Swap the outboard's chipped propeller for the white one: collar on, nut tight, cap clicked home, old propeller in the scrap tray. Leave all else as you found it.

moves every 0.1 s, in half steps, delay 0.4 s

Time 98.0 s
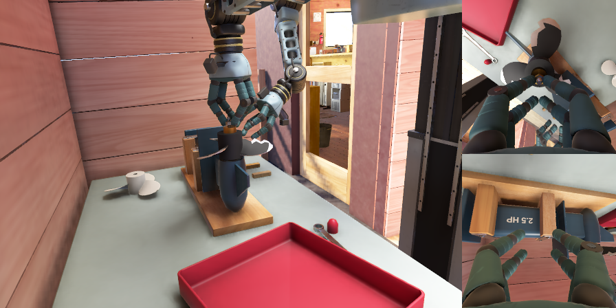C517 R507546472429557459550500413040t519472631i519528631m481528631r481472631e549452538 L499527420500600500411500546008t518512631i519488631m481493628r481507628e541463356

L490498503500414500500i500527485m500519489
L486498501500384500500t500481491
L482500497500364500500
L481500493500354500500
L483500489500352500500e501506512
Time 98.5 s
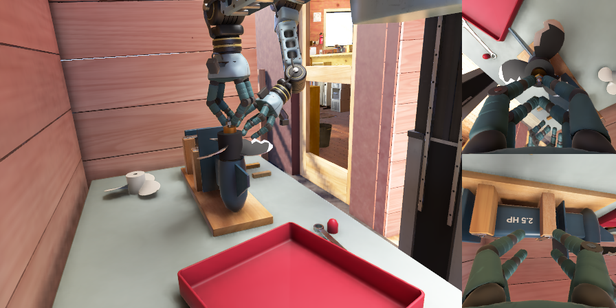C517 R507546472429557459550500413040t519472631i519528631m481528631r481472631e549452538 L498527420500600500405500531007t518511630i519489630m481495628r481505628e541464357

L485500485500350500500
L489498481500350500500
L492498476500350500500
L496498476498350500500
L502500474498350500500
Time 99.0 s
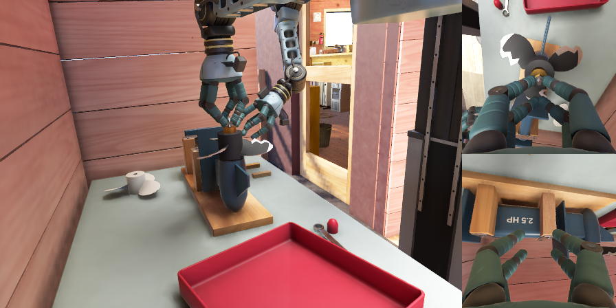C517 R507546472429557459550500413040t519472631i519528631m481528631r481472631e549452538 L494527419500600500419500442007t518511631i519489630m481495628r481505628e542466359

L506500473500350500500e509518481
L512500475500350500500e509518479
L517498479500350500500
L521498480500350500500
L523498484500350500500
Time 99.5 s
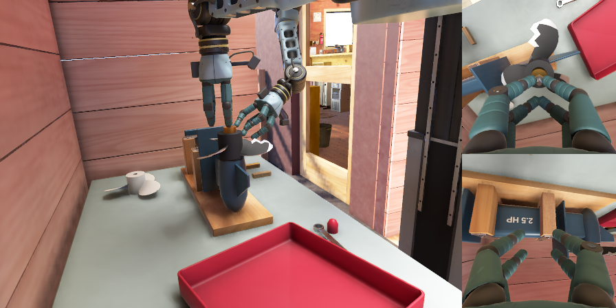C517 R507546472429557459550500413040t519472631i519528631m481528631r481472631e549452538 L492527415500600500498500400007t518511631i519489630m481495628r481505628e543469358

L527498488498350500500
L528500494498350500500
L528500498500352500500
L528500504500352500500e518532505
L527498508500352500500
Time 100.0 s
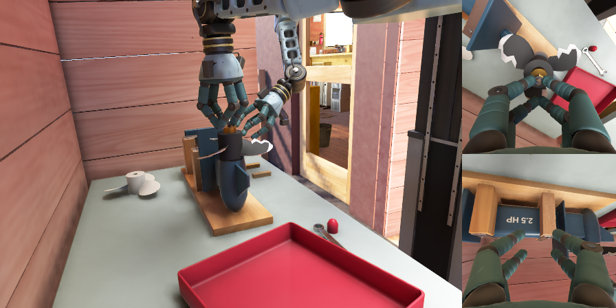C517 R507546472429557459550500413040t519472631i519528631m481528631r481472631e549452538 L495527411500600500590500457007t518511630i519488631m481495628r481505628e545474354

L523498512500350500500
L519498517500350500500
L516500521500350500500
L512500521500354500500e515524541
L507500518498374500500t500483492i500528484
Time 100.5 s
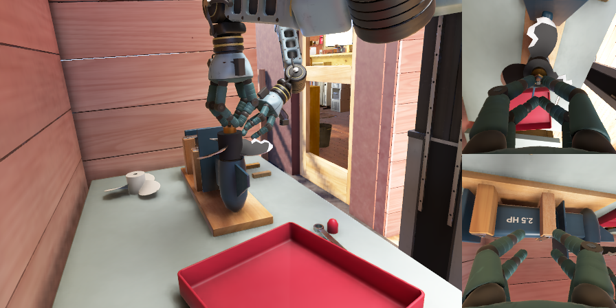C517 R507546472429557459550500413040t519472631i519528631m481528631r481472631e549452538 L500527411500600500583500556007t518511630i519488631m481495628r481505628e549481353

L503500514498400500500
L503498508500438500500
L502498504500468500500
hold
hold
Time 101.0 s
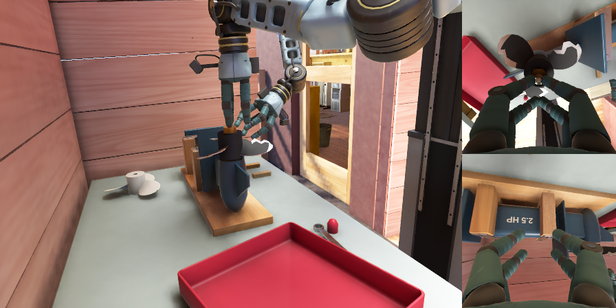C517 R507546472429557459550500413040t519472631i519528631m481528631r481472631e549452538 L502527415500600500500500600007t518511630i519488631m481495628r481505628e553487360

hold
hold
hold
L504498498i500528483
L504496498
L504494498
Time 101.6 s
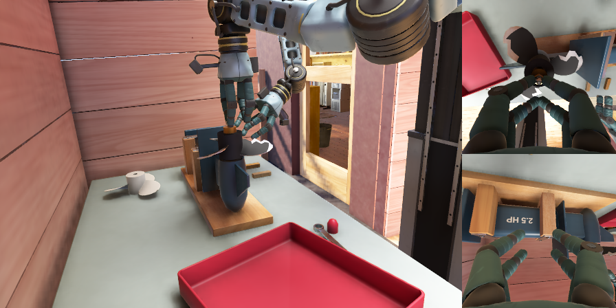C517 R507546472429557459550500413040t519472631i519528631m481528631r481472631e549452538 L502527416500600500479500598007t518511631i519488631m481495628r481505628e554488363

hold
L504494498
L502492498
L502490500
L502488500
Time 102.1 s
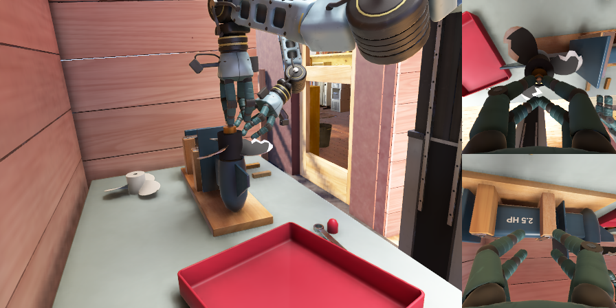C517 R507546472429557459550500413040t519472631i519528631m481528631r481472631e549452538 L502527416500600500480500598006t518511631i519488631m481495628r481505628e554488363

L504486500
L504486498
L502486498
L502484498
L504484498
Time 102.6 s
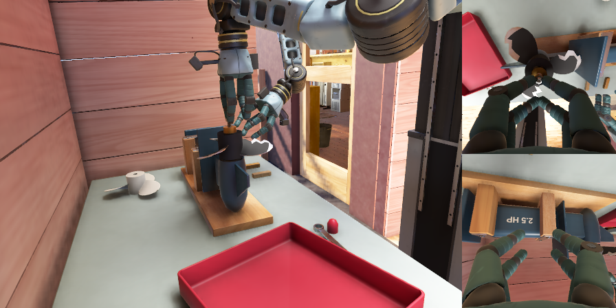C517 R507546472429557459550500413040t519472631i519528631m481528631r481472631e549452538 L502525416500600500480500598006t518511631i519488631m481495628r481505628e554487363

L504486498
hold
hold
L502498500
hold
